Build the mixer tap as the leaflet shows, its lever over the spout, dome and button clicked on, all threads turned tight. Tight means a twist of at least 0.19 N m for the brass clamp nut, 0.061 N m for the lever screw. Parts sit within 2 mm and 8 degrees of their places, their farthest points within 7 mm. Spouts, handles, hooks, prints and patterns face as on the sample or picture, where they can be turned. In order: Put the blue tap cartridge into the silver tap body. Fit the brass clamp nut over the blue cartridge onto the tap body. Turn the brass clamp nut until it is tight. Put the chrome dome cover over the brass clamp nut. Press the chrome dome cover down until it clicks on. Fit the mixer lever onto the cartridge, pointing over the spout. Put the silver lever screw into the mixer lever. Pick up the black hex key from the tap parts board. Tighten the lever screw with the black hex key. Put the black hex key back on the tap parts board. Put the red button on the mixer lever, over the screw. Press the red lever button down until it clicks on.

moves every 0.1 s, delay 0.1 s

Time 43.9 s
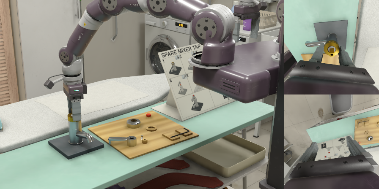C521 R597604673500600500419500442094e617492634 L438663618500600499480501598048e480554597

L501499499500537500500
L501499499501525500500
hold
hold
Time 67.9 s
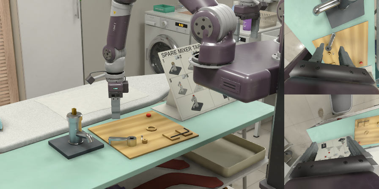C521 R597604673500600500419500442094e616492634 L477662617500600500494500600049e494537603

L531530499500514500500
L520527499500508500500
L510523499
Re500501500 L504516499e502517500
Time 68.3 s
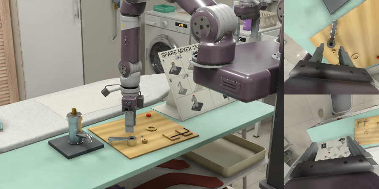C521 R597604673500600500419500442094e617492633 L488674618500600500511500599049e497547610

L501509499e503510496
L500503500501500500500
L500501500
hold
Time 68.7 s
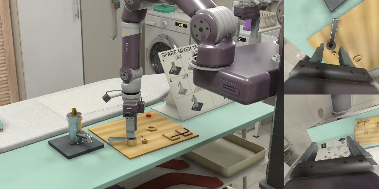C521 R597604673500600500419500442094e617493632 L489678618500600500511500599049e498552610

Re496494508 Le500501501
hold
hold
L501499499
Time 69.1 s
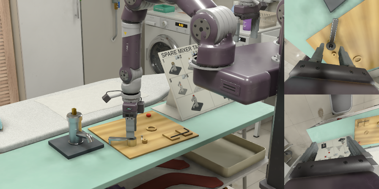C521 R597604673500600500419500442094e616492634 L489679618500600500511500599049e498552610

hold
hold
hold
hold
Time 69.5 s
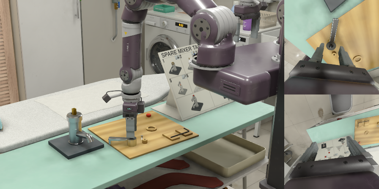C521 R597604673500600500419500442094e616492634 L489679617500600501511499599049e498552610

hold
L500500499
hold
hold
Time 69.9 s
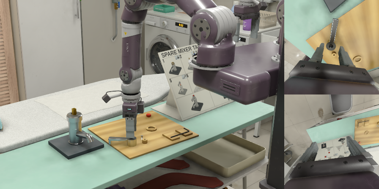C521 R597604673500600500419500442094e616492634 L489679617500600501511499599049e498552610

hold
hold
L501506498500499500500
L502513497500498500500
L501515498500498500500
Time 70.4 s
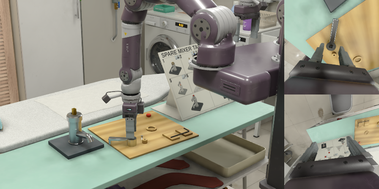C521 R597604673500600500419500442094e616492634 L489680617500600500510500599049e498554610

L501513499
L501510499
L501507499
L501504499
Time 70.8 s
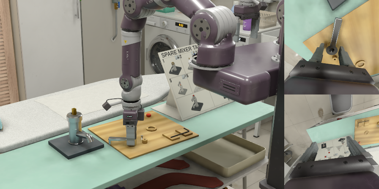C521 R597604673500600500419500442094e616492634 L489686617500600500508500600049e497560610

L501502499
hold
hold
hold
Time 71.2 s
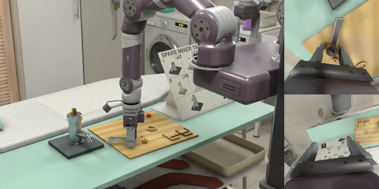C521 R597604673500600500419500442094e616492634 L489688617500600500508500600049e497561610

L501499500500500500460
L501499500500500500460
L501499499500500500465
hold
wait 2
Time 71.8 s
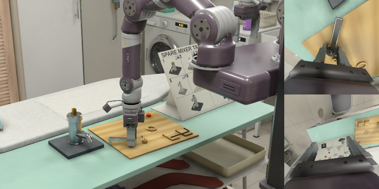C521 R597604673500600500419500442094e616492634 L489687617500600500508500600035e497561610

L500487499
L499475499e504477495
L497467500500496500500e507472492
Re500499502 L494465499500491500500e504470492
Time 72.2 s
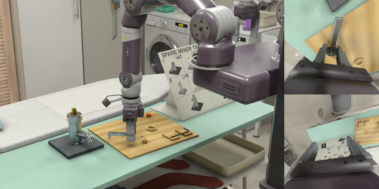C521 R597604673500600500419500442094e616491635 L488679617500600501506499600035e499553608

L488468499500481500500
L483473500500472500500
L480476501500468500500
L479477500499467500500
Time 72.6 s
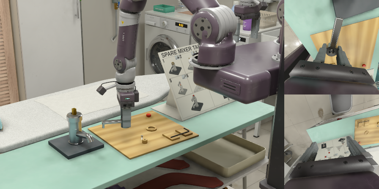C521 R597604673500600500419500442094e616491635 L483668617500600501475499597035e498544605

L479476500500466500500
L480476500500467500500
L480477499500467500500
L479477500500467500500
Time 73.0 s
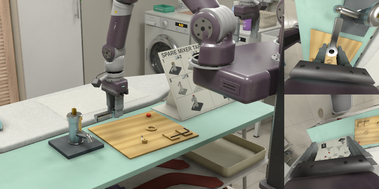C521 R597604673500600500419500442094e616491635 L472657617500600501426499568035e496536600

L479478500500467500500
L479478500499467500500
L477480500499467501500
L475483501500467501500
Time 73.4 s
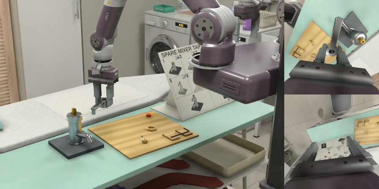C521 R597604673500600500419500442094e616491635 L463649617500600500404500530035e495532598

L474487501500467500500
L472489500500466500500
L471492500500467500500
L471495500500467501500
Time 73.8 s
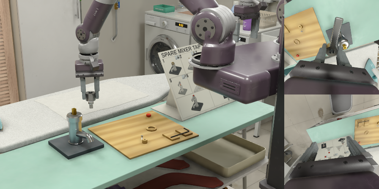C521 R597604673500600500419500442094e616491635 L451643617500600500402500479035e491532596

L472500500500468501500
L475504500500471501500
L482511500500483501500
L490516500500494501500
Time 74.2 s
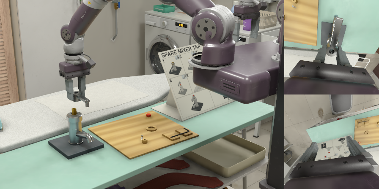C521 R597604673500600500419500442094e616491635 L439645618500600499421499439035e486539595

L497514499
L500508499
L502504499
L502501500
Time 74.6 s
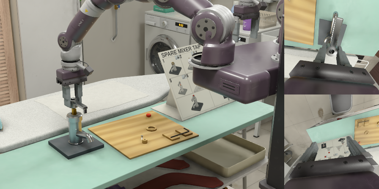C521 R597604673500600500419500442094e616491634 L437651617499600499422499437035e483545595

hold
hold
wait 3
L502498499
hold
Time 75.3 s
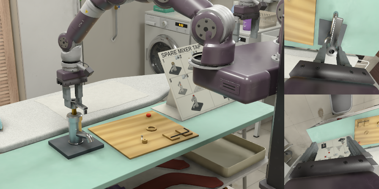C521 R597604673500600500419500442094e616491635 L437651618499600499422499437035e483546595

hold
L501498500
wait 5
L501499499
L502500499501501499500
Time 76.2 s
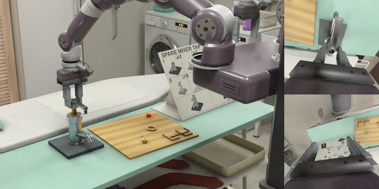C521 R597604673500600500419500442094e616491635 L437651618499600499422499437035e483546595

L502502500
L501503500
L501504500
L501504499
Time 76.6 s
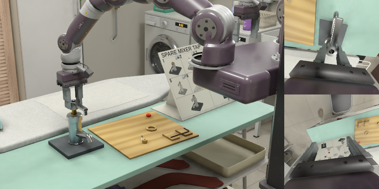C521 R597604673500600500419500442094e616491635 L438653618500600500422500438035e483547595

L501503499
L502505499
L502507499
L501507499
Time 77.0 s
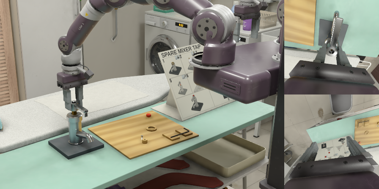C521 R597604673500600500419500442094e616491635 L438654618500600500422500438035e483549596

L501505499
L501505499
hold
L501501499
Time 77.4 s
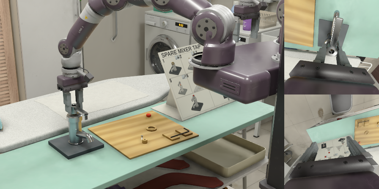C521 R597604673500600500419500442094e616491635 L438656618500600500422500438035e482550596

hold
L501499499
L501498499
hold
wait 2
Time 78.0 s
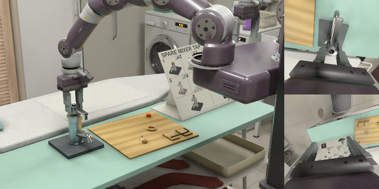C521 R597604673500600500419500442094e616491635 L438656618500600500422500438035e482550596

L501499499500500500510
L501499499500500500509
hold
hold
hold
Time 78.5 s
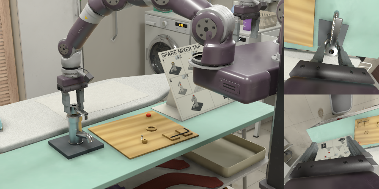C521 R597604673500600500419500442094e616491635 L438656618500600500422500438044e482550596

hold
L502487500
L503476500
L507475500
L514480501500501500500
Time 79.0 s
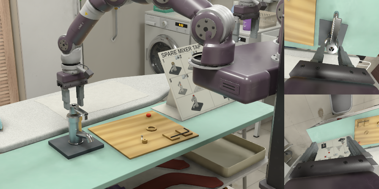C521 R597604673500600500419500442094e616491635 L438650618500600500422500438044e484543595

L525489504500503500500
L536497506499504500500
L545504508499505500500
L551508509500506499500
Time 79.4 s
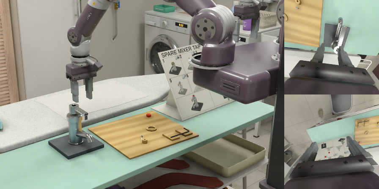C521 R597604673500600500419500442094e616491635 L448646619499600500419499441044e489537597

L551513509500506499500
L550519508500506500500
L547525507500506500500
L545528507500506499500
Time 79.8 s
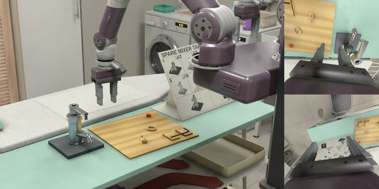C521 R597604673500600500419500442094e616491635 L469652624499600499414499448044e497534603

L544530507501506499500
L542531507501506500500
L537532506500505500500
L530531505500504500500
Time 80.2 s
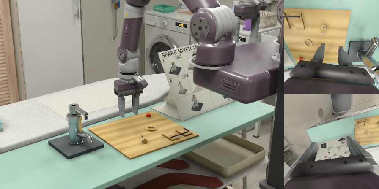C521 R597604673500600500419500442094e616491635 L488665627499600500410499457044e504542611

L519528503
L510524501
L503516500
L501510499
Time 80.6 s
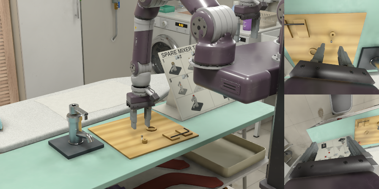C521 R597604673500600500419500442094e616491635 L497678629499600499408499460044e508553617

L500504499
L500501499
L500500500
hold
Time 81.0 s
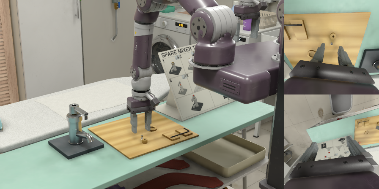C521 R597604673500600500419500442094e616491635 L497681629500600500408499460044e507555617

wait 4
L500499499
hold
L500500499
hold
hold
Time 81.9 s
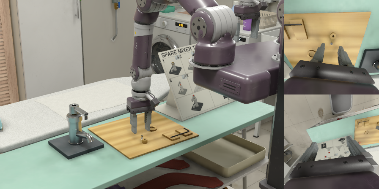C521 R597604673500600500419500442094e616491635 L497681629500600500408499460044e507556617

hold
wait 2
L501505500500501499476
L502511500501501499500
L502510499
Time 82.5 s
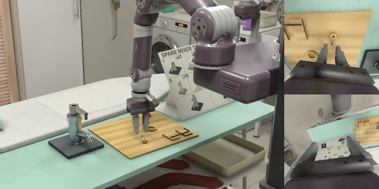C521 R597604673500600500419500442094e616491635 L497684629500600500408500460020e507558618

L501506499
L501503499
L501501499
hold
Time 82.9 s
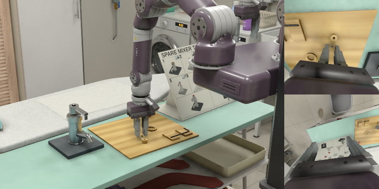C521 R597604673500600500419500442094e616491635 L497686629500600500408500460020e507560618

hold
L501500499500500500480
hold
hold
L500499499
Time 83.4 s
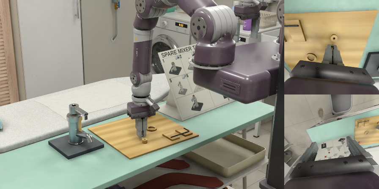C521 R597604673500600500419500442094e616491635 L498686629500600500408500461007e507560618

hold
hold
L501487499
L500473499
L495464499
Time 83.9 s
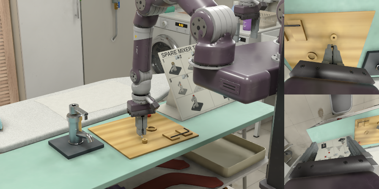C521 R597604673500600500419500442094e616491635 L497680629500600501408500461007e507555617

L488460497
L476459495
L466460494
L461461493
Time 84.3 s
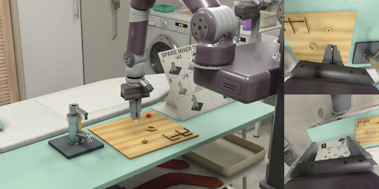C521 R597604673500600500419500442094e616491635 L490665628500600501408501461007e505543613

L460461493
L459460493
L458462493
L456468492
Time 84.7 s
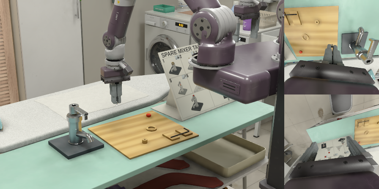C521 R597604673500600500419500442094e616491635 L470647625501600501408501460007e499530602

L452474492
L449482492
L448488492
L455496492
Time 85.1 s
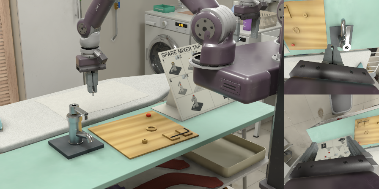C521 R597604673500600500419500442094e616491635 L448639621501600500408501460007e491532596

L465503493
L478511496501501501500
L488517498
L496515499500500501500
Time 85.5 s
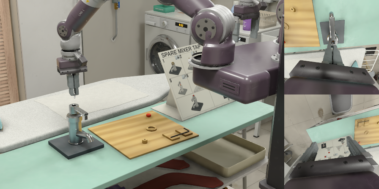C521 R597604673500600500419500442094e616491635 L438642619501600501408501461007e485539595

L500509500
L501505500
hold
hold
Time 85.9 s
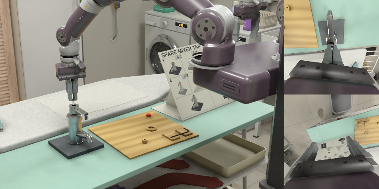C521 R597604673500600500419500442094e616491635 L437647619500600500408501461007e484544595

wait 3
L502499500
hold
L502499500
hold
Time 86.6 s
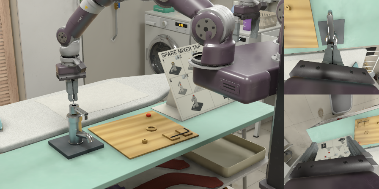C521 R597604673500600500419500442094e616491635 L437647619500600500408501461007e484544595

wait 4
L501500499
L501501499
L501502499
L501503500
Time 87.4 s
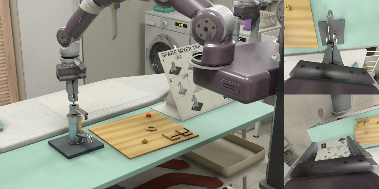C521 R597604673500600500419500442094e616491635 L437647619501600500408501461007e484544595

L501504500
L501503500
L502503499
L502504499
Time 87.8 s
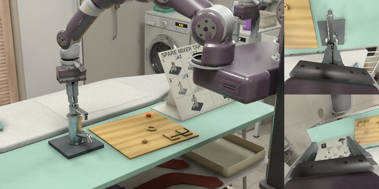C521 R597604673500600500419500442094e616491635 L437649619500600500408501461007e483545596

L501504499
L501504500
L501502500
L501499500
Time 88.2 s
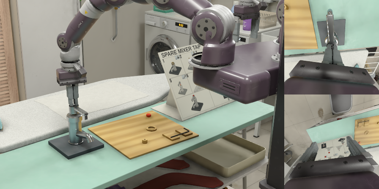C521 R597604673500600500419500442094e616491635 L437651619500600500408500461007e483547596

hold
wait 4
L501499499500500500517
hold
hold
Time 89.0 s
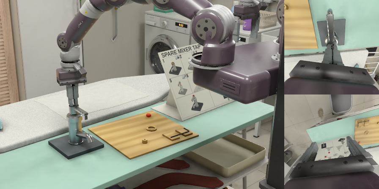C521 R597604673500600500419500442094e616491635 L437651619500600500408501461011e483547596

hold
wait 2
R494507494500495500460 L502490499
R485515489500489500460 L502480499
R476523484500483500460 L501475500
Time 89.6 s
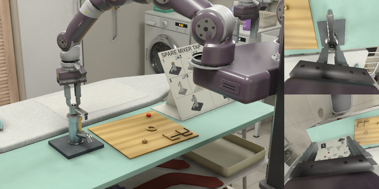C521 R595605672500600500421500439086e615492635 L437650619500600500408501461024e483546596

R470530480500478501462 L501474500
R467533478500476501500 L501478500
R466533477500476501500 L501483499
R466533476500476501500 L501489499
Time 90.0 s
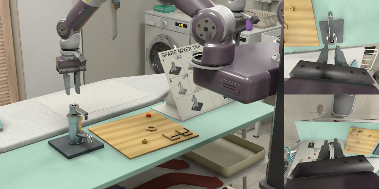C521 R583617664501600500442501418018e603498641 L437639619500600500408500461024e485538595

R465534476500476501500 L501492499
R465534477499476501500
R466533477499475501500 L501497500
R465533477500475502500
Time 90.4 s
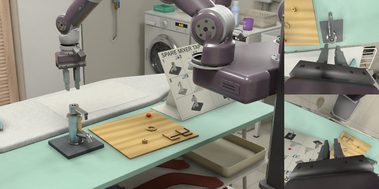C521 R567632654501600500474500403018e585509643 L437636619500600500408500461024e486536594

R465534477500475502500
R466534477499476501500
R466533477499476501500
R466533477500476501500
